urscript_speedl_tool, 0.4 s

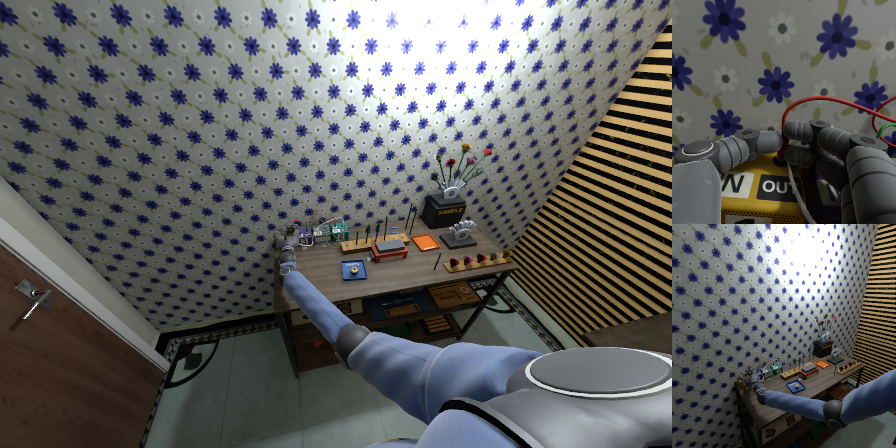R -271 799 964, -18 7 98, 98 -7 19, 1, tips 0 -13 160, 15 8 160, -15 12 161. Base. Head -20 38. Camera 900, 0 62 78, 100 0 0

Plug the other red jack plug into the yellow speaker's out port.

speedl(in_tool([-0.020, -0.002, 0.002, 0.00, 0.00, 0.00]), a=5)
rq_move(255)
set_thumb([0.000, 0.003, -0.002])
set_index([0.000, -0.002, -0.002])
set_middle([0.000, -0.002, -0.001])
set_base([0.000, 0.000, 0.000])
set_head([0.00, 0.00])
